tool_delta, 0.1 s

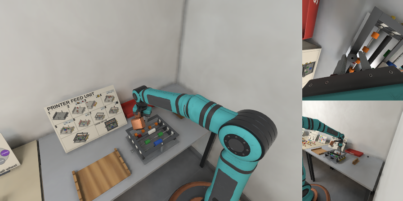R -63 706 688, 0 100 0, 97 0 -25, 36. Camera 793, -1 61 79, 100 1 0

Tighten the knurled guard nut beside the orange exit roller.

R501499500500499438500
